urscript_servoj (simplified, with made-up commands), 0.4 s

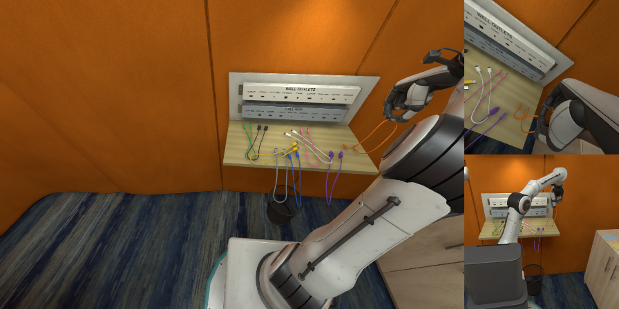R joints 45 18 64 -13 92 -66, 527 -385 1082, -20 1 -98, 97 -14 -20, 0, tips 24 58 155, 27 75 157, 10 64 89, -14 61 79, -31 60 72. Torso joints 353. Base. Camera 20 160 1419, 67 5 -74, 7 -100 0
servoj([0.7891, 0.3133, 1.1144, -0.2263, 1.6095, -1.1458])
rq_move(255)
set_thumb([0.024, 0.058, 0.155])
set_index([0.027, 0.075, 0.157])
set_middle([0.010, 0.064, 0.089])
set_ring([-0.014, 0.061, 0.079])
set_little([-0.031, 0.060, 0.072])
set_torso([0.353])
set_base([0.000, 0.000, 0.0000])

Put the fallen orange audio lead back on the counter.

servoj([0.8269, 0.1974, 1.3875, -0.2715, 1.5109, -1.1357])
set_thumb([0.025, 0.067, 0.150])
set_index([0.028, 0.065, 0.152])
set_middle([0.010, 0.063, 0.089])
set_little([-0.030, 0.059, 0.072])
set_base([0.000, 0.000, 0.0005])
